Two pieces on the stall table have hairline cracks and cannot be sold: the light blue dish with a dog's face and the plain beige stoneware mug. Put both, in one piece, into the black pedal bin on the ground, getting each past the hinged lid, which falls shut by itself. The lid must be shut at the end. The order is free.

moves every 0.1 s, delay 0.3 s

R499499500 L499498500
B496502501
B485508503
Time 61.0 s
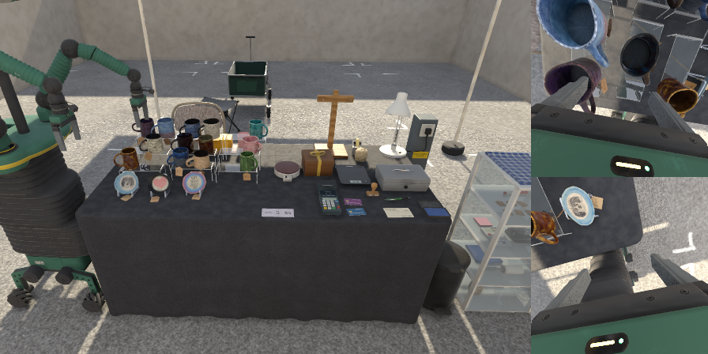C531 R279674603500600500494500400110e210571593 L326691710500600500494500400110e257586698

B471516506
L494497503 B460521509
B456523510
B459522509
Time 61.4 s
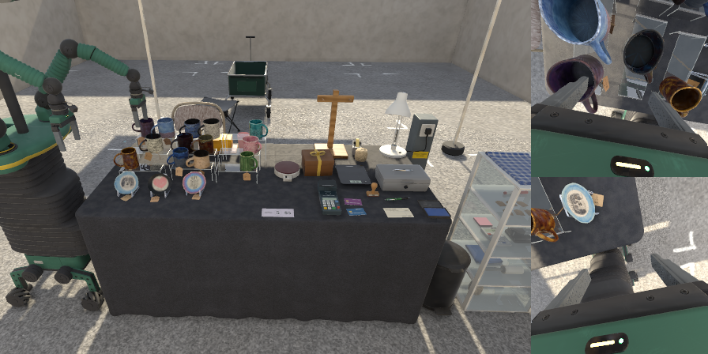C531 R277675605499600501494501400110e208571595 L322691712499600500495500400110e254586700

R501499500 B467517507
B480510505
hold
hold
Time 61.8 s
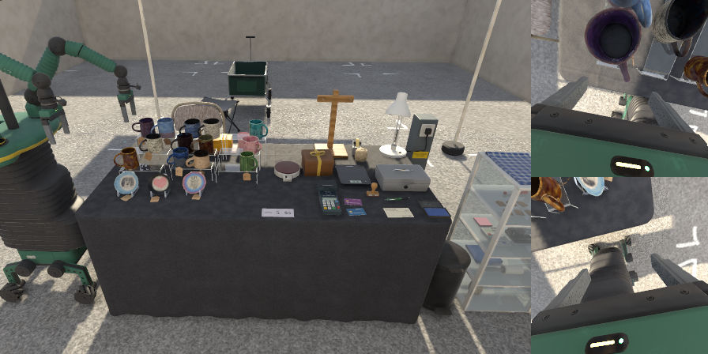C531 R257674620500600500497500400110e191571606 L300690729500600499498499400110e235586712

hold
hold
hold
hold
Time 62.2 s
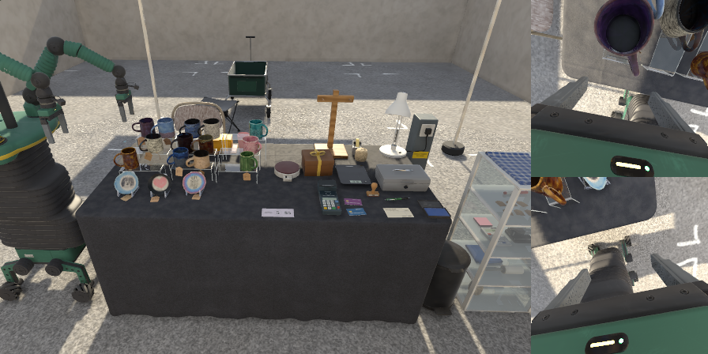C531 R256674621499600500498500400110e187571609 L298691730500600500498500400110e230586715

hold
hold
hold
hold
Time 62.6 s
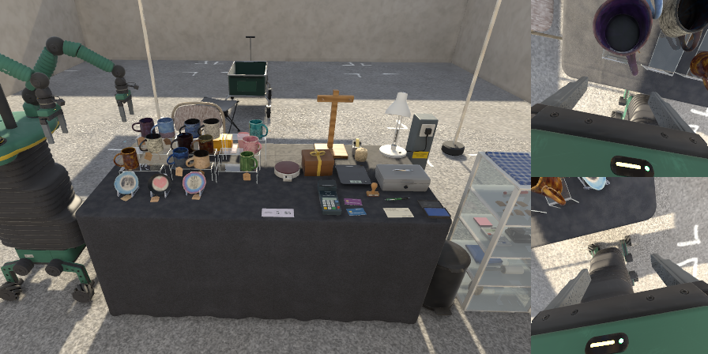C531 R256674621500600500498500400110e187571609 L297691730500600500498500400110e230586715

R513492503498495495487 L484490487500500500484
R529485507495490489475 L471483474500500500469
R535482508494487487500 L465479468
R534482508494487487485 L464479468500500500475
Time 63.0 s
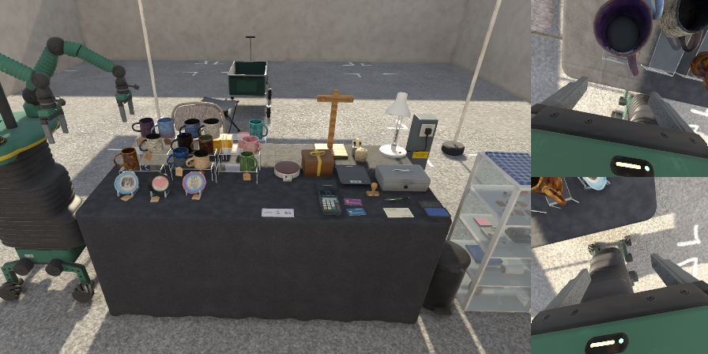C531 R256674621500600500498500400109e187571609 L297690729500600500498500400109e230586715

R535482509494488487500 L465479468
R536482510494488487487 L465480469500500500482
R536482510494487487500 L465480469
R535481510494487486487 L465480469500500501483
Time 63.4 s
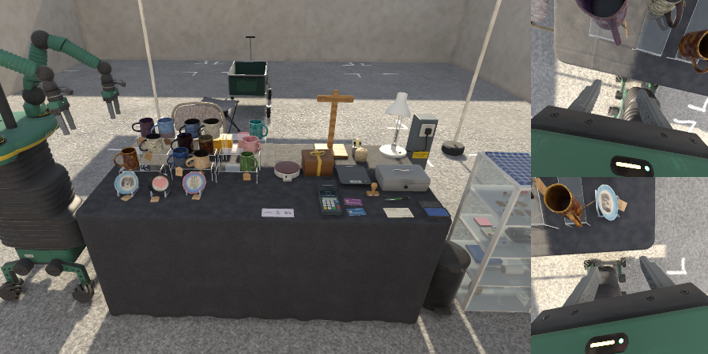C531 R271667625519598493516490402072e188571610 L283683716500600500498500400062e216578710

R535481510494488486500 L465479469
R535481510494488486488 L464480469500500501483
R535481510494487487500 L464480469
R532481510494488487500 L465480468499500501483
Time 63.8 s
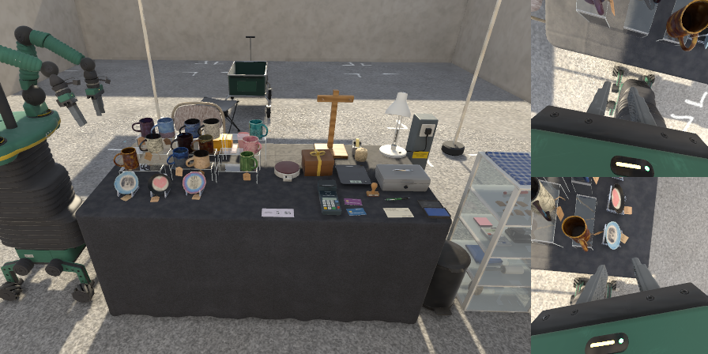C531 R287660630538592490530477408046e191571611 L269675704501600501498501400031e200572706

R520488506496493491500 L465480468
R507494502 L467481471
L478487482
hold
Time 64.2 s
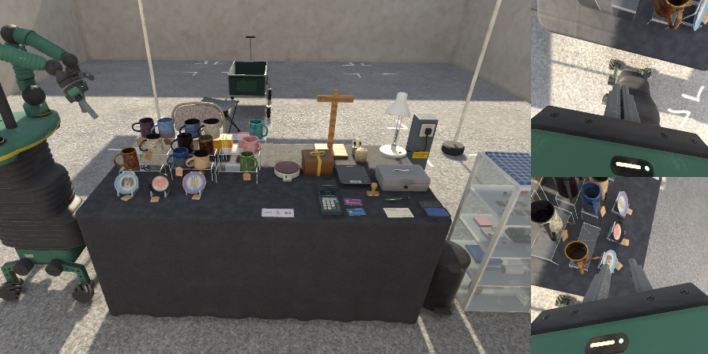C531 R301653634555583490540463416034e195572612 L255667690501600500498500400000e184571705

L499499498
hold
L499499500500500500500
L498498500
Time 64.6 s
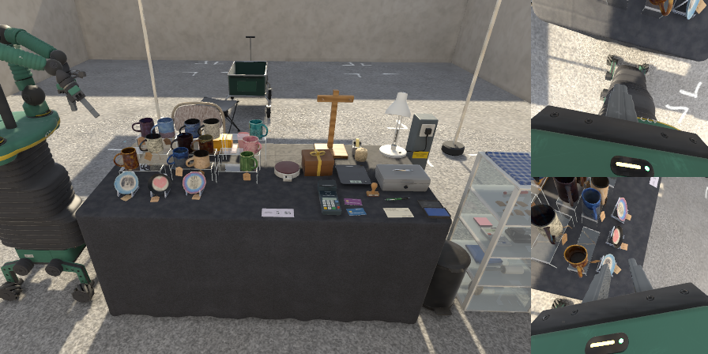C531 R302652634557582490540462417034e195572612 L247663684500600500498500400000e176571706

R497498500
R497497499
hold
hold
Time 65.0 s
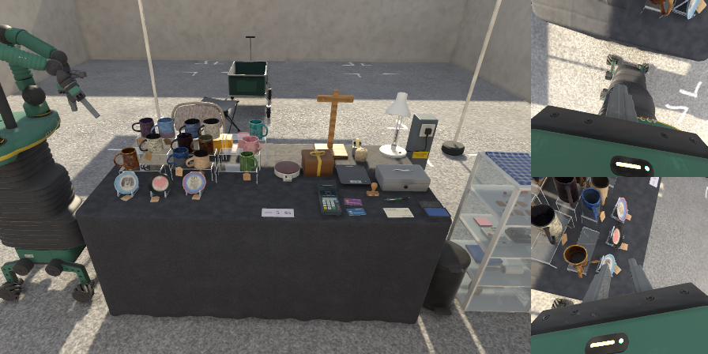C531 R302652634557582490540462417034e195572612 L247663684500600500498500400000e176571705

hold
R498499500
R498501500 L499501500
R499505500e500507500 L499505500e500506500
R499509500e500512500 L499509500e500512500
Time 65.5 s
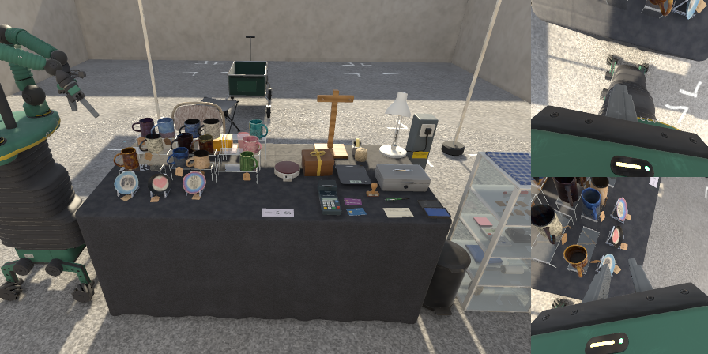C531 R302652634557582490540462417034e194572612 L248663684500600500498500400000e176571705

R499513500e500516500 L499513500e499516500
R499515500e500518500 L499516500e499518500
R499520500e500521500 L498520500e500520500
R499523500e501521500 L499523500e501521500
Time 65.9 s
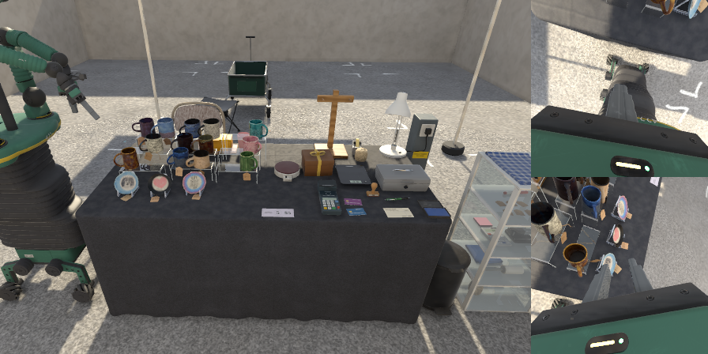C531 R302656634557582490540462417034e194574612 L248666684500600500498500400000e176574705

R499525500e502521500 L499525500e502521499
R499522499e501521500 L499522500e501521500
R498520500e500521500 L498520499e500521500
R498519500e499521500 L498520499e500521500
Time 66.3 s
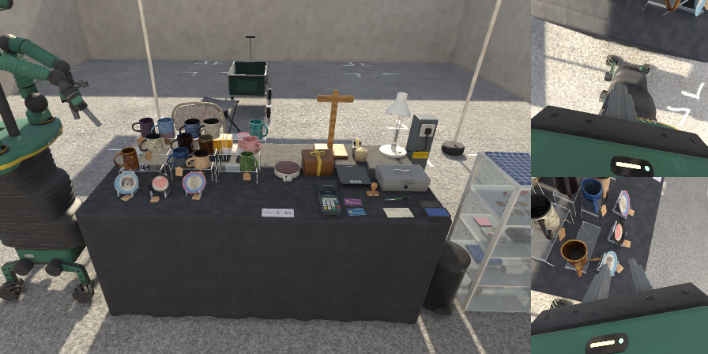C531 R302665634557582490540462417034e195583612 L248676684500600500498500400000e176582705

R498519500e500521500 L499520500e500521500
R499518500e500521500 L499518500e500521500
R499519500e500521500 L499519500e500521500
R499520500e501521500 L499521500e501521500
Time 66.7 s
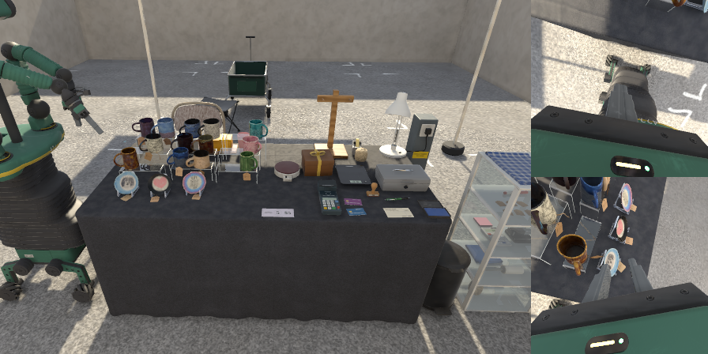C531 R302675634557582490540462417034e195592612 L247686684500600500498500400000e176591705

R499520500e500521500 L499520500e501521500
R499518500e500521500 L499518500e500521500
R499519500e500521500 L499519500e500521500
R499519500e500521500 L499520500e500521500
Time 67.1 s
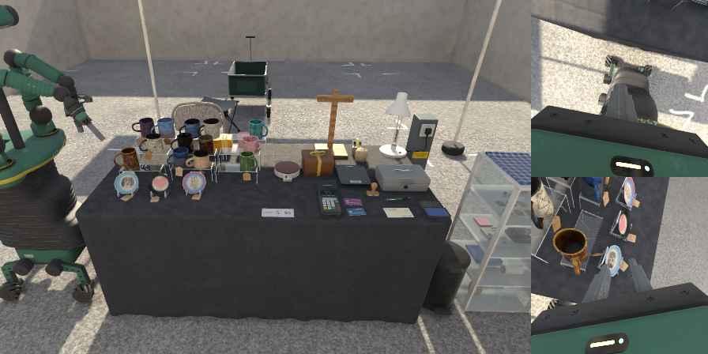C531 R302684634557582490540462417034e195601612 L247695684500600500498500400000e177600705

R499519500e500521500 L499519500e500521500
R499520500e500521500 L499520500e500521500
R499520500e500521500 L499520500e500521500
R499520500e500521500 L499520500e501521500
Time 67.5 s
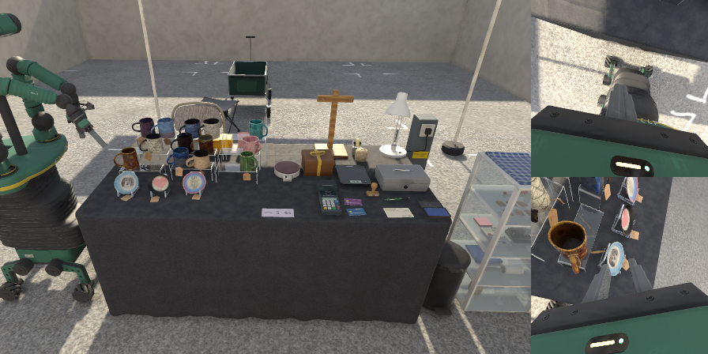C531 R302693634557582490540462417034e195610612 L248703684500600500498500400000e177609705

R499519500e500521500 L499519500e500521500
R499520500e500521500 L499520500e500521500
R499518499e500521500 L499519500e500521500
R499519499e500521500 L499519499e500521500
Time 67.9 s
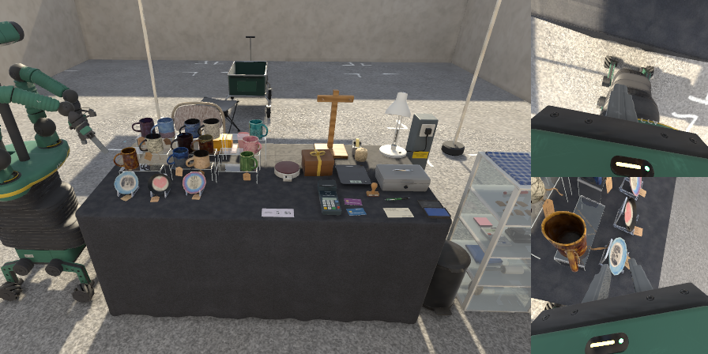C531 R302702634557582490540462417034e195619612 L248713684500600500498500400000e177618705

R499519500e500521500 L499519499e500521500
R499520500e501521500 L499520500e500521500
R499519500e500521500 L499519500e500521500
R499519500e500521500 L499519500e500521500
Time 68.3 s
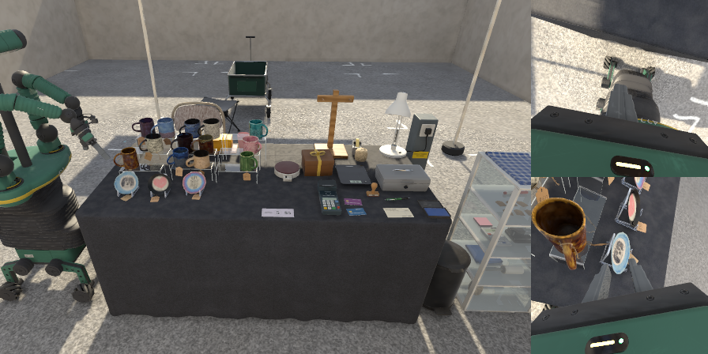C531 R302711634557582490540462417034e195628612 L247721684500600500498500400000e176627705

R499520500e500521500 L499520500e500521500
R499520500e500521500 L499520500e500521500
R499519500e500521500 L500519500e500521500
R499518500e500521500 L500518500e500521500
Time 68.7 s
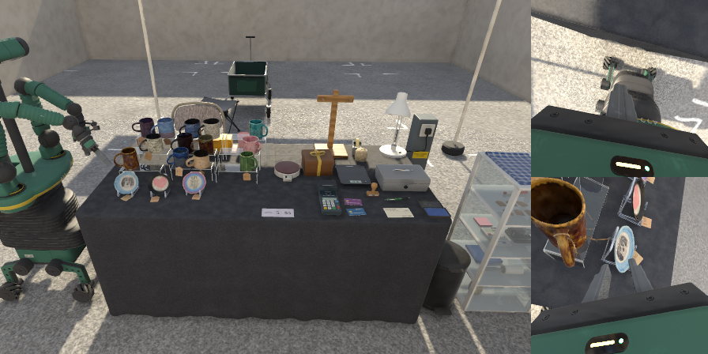C531 R302720634557582490540462417034e195637612 L247730684500600500498500400000e176636705

R499516499e499521500 L499516500e499521500
R499512500e498520500 L499513500e498520500
R499508500e499514500 L499509500e499514500
R499505500e501507500 L499505500e500507500
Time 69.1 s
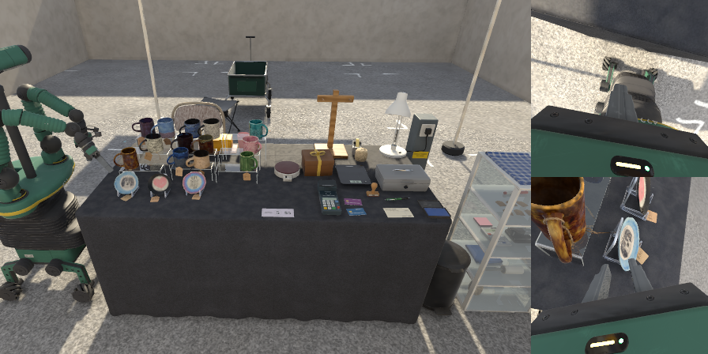C531 R301728634557582490540462417034e195646612 L248739684500600500498500400000e176645705

hold
hold
hold
R509511498500496500500
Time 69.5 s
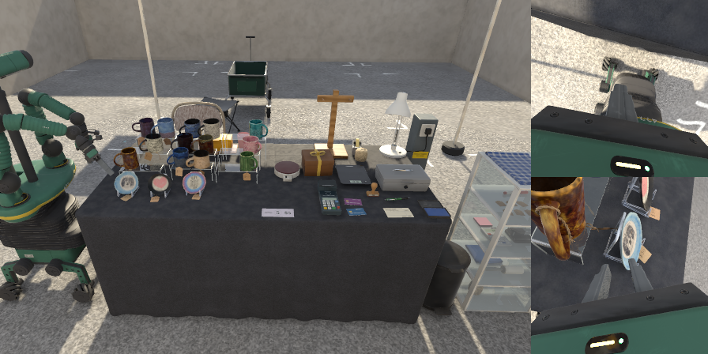C531 R301732634557582490540462417034e194652612 L247743684500600500498500400000e176651705

R518522495500493500500
R518524495
R513519497500498500484
R506508498
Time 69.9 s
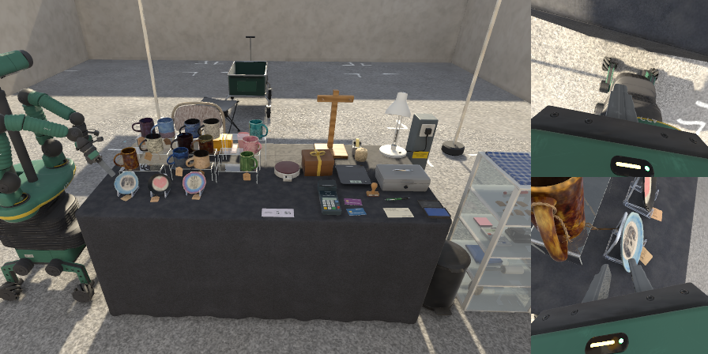C531 R304735634557582492543462418034e196652612 L247743684500600500498500400000e176651705

R501499497500500499483
R498496497
R498496496500500500500
R499496497
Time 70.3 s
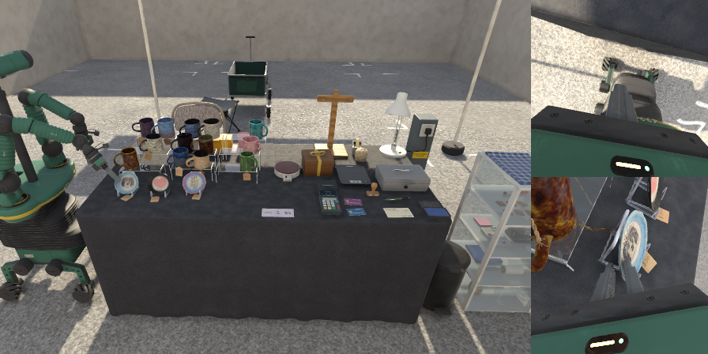C531 R309742632557582494546462420012e203654613 L247743684500600500498500400000e176651705

R499497499
hold
R499499500500500500488
hold
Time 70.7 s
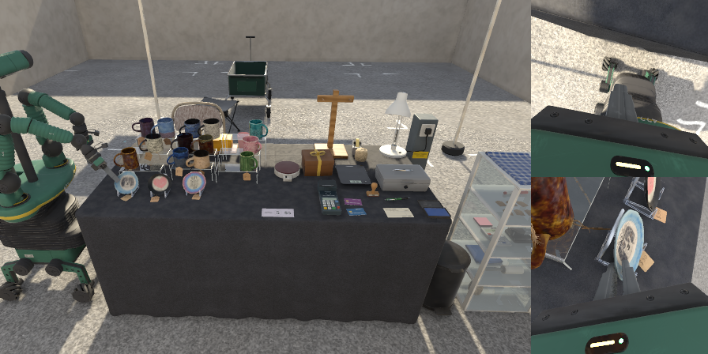C531 R309741631557582494546462420012e202653612 L247743684500600500498500400000e176651705

hold
hold
hold
hold
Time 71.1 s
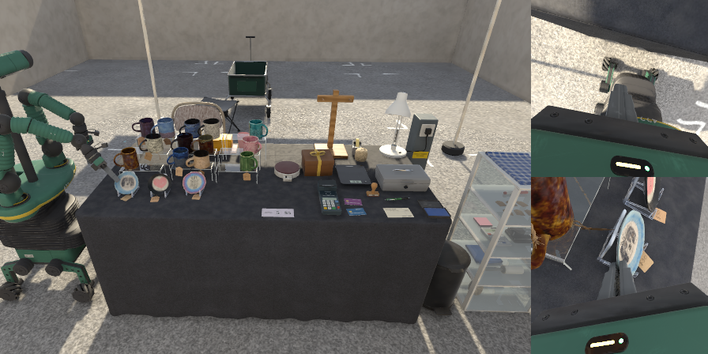C531 R309740631557582494546462420005e202653612 L247743684500600500498500400000e176651705

R499489503
R499476505
R500463504
R498456500
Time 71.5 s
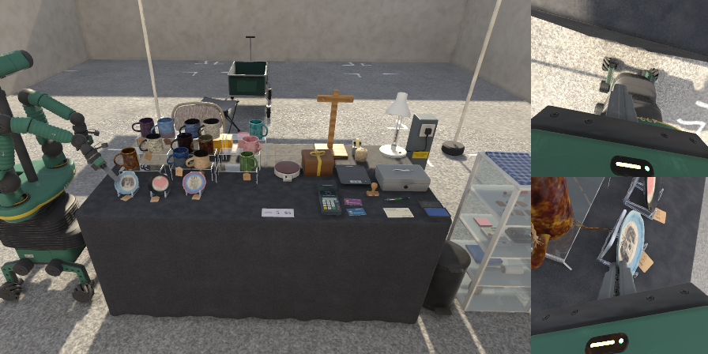C531 R309740631557582493546462420004e202653612 L247743684500600500498500400000e176651705

R492456494502503501500
R483461489504507503500
R474475484505510506500
R467489480506513508500
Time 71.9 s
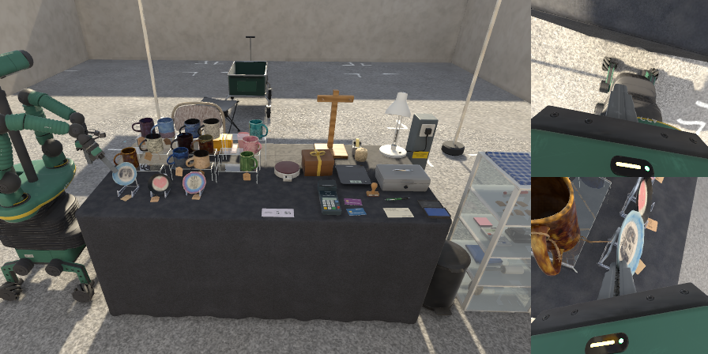C531 R308725632556582494546463419004e198652612 L247743684500600500498500400000e176651705

R465497479507514509500
R463499479508514509500
R463500479508514509500
R463499479507515509500
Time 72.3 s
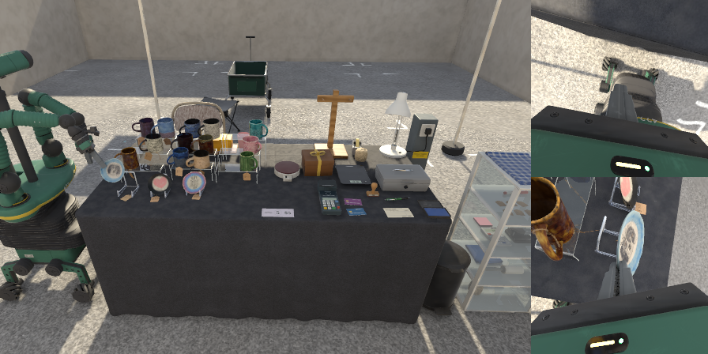C531 R297717625547588493535474410004e190651610 L247743684500600500498500400000e176651705

R463499479507515509500
R463499479507515509500
R463499480508514509500
R465499481507513509500
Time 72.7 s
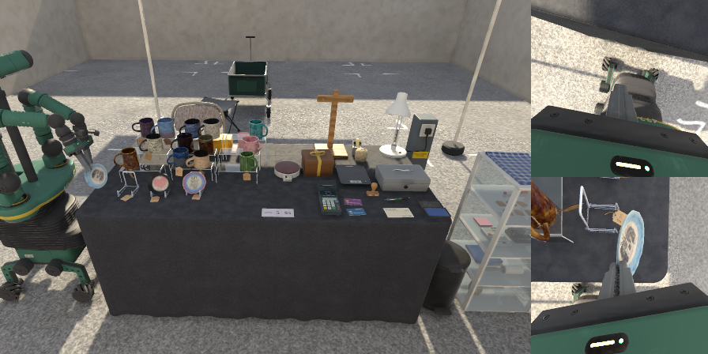C531 R282716617534594495518488402004e182651609 L247743684500600500498500400000e176651705

R477499488504509506500
hold
R499500499
hold
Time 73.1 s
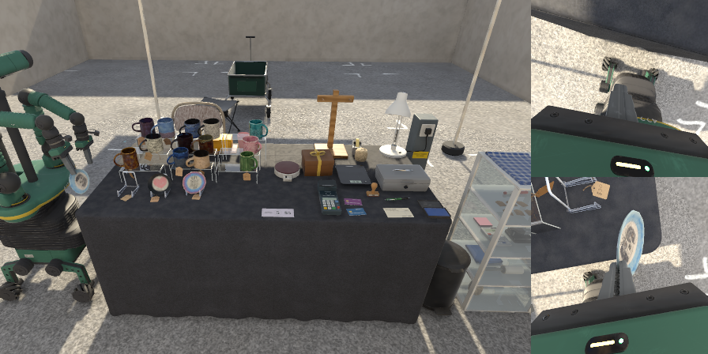C531 R267716609522598500500500400004e175651608 L247743684500600500498500400000e176651705

hold
hold
hold
R500499500
hold
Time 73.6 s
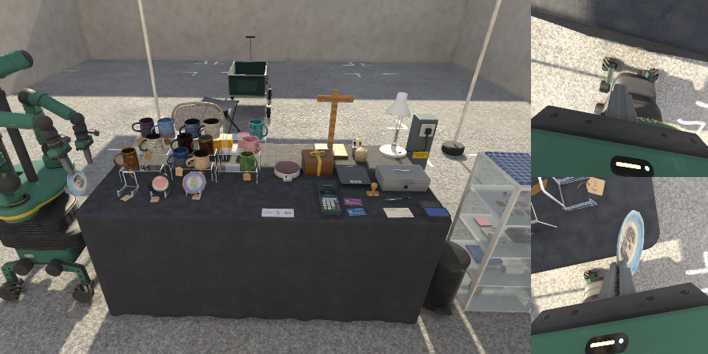C531 R267717608521598500498500400004e175651608 L247743684500600500498500400000e176651705

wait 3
B499497503
B498493506
B498489510
B497485513
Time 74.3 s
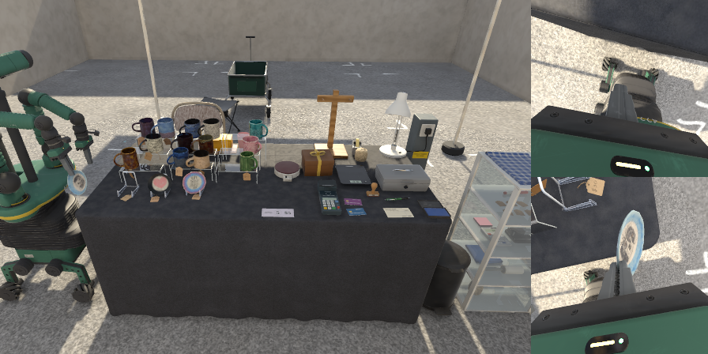C531 R267717608521598500498500400004e175651608 L247743684500600500498500400000e176651705

B496481515
L499498498 B495478518
B495475522
B494471525
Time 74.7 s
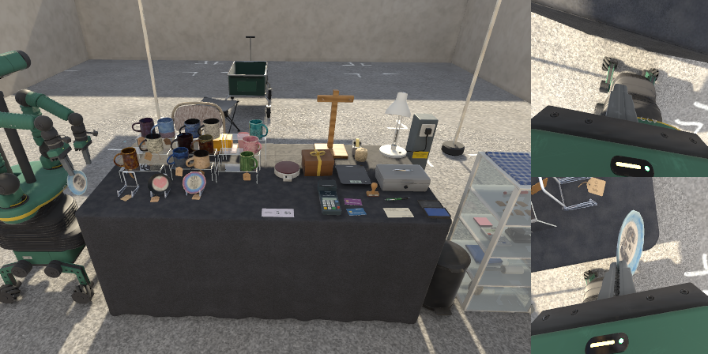C531 R267717607521598500501500400004e175651604 L246743682500600500501500400000e173651701

B494468528
B493465530
B492461533
B492458536
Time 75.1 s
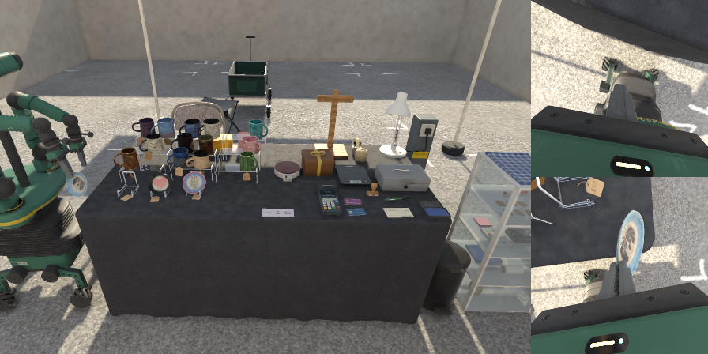C531 R268717602521598501508500400004e176651593 L241743676500600500508500400000e168651690

B492455538
B491452541
B490449543
B490447545
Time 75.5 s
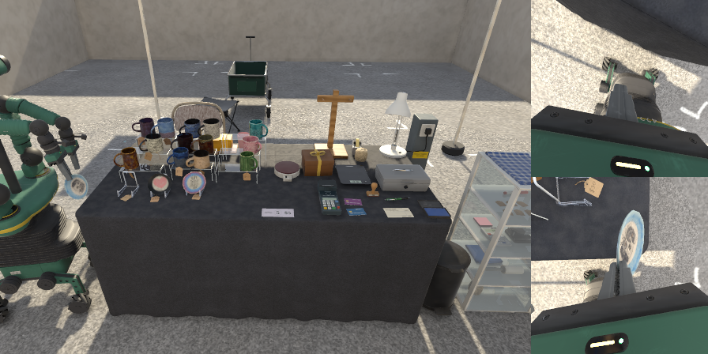C531 R270717596520598503518500402004e179651577 L236743666500600500518500402000e161651673

B490445548
B490442550
B490439551
B489437553
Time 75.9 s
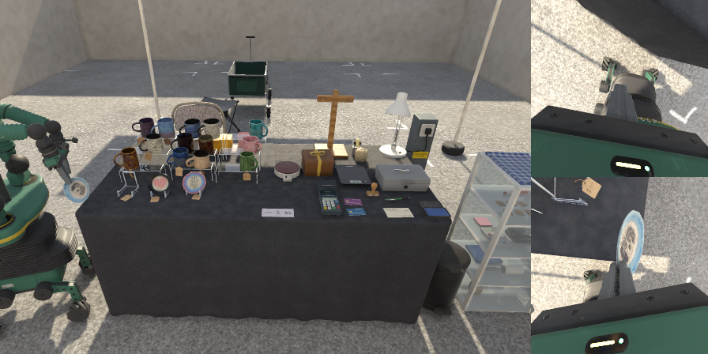C531 R273717587520598506531500405004e186651557 L230743653500600500531500405000e155651650

B489436555
B489434556
B488433558
B488431559
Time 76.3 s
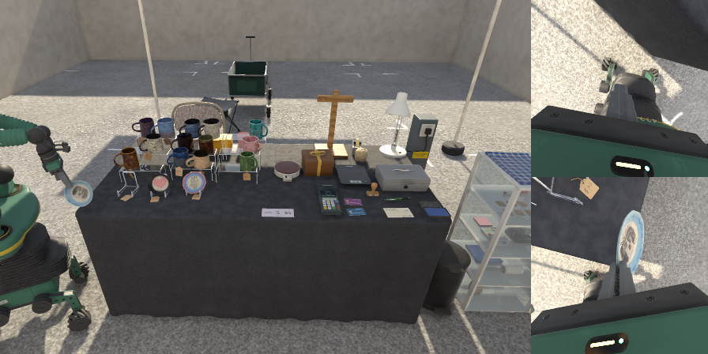C531 R278717578518598509546500411004e197651534 L226743636500600500545500411000e152651621

B488430560
B488429560
B488428561
B488427562
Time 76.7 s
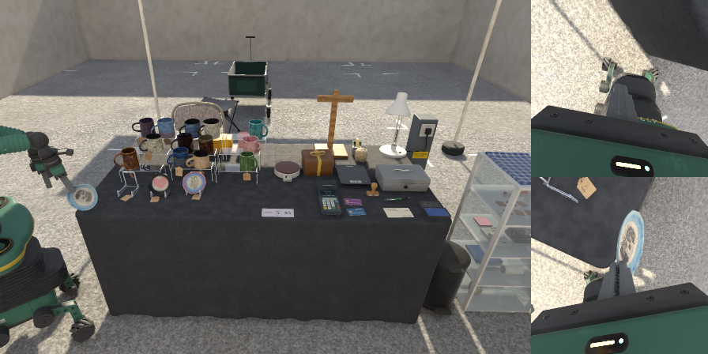C531 R286717569517598512561500421004e214651511 L223743616500600500561500420000e154651588

B488427562
B488427562
B488427563
B488427563
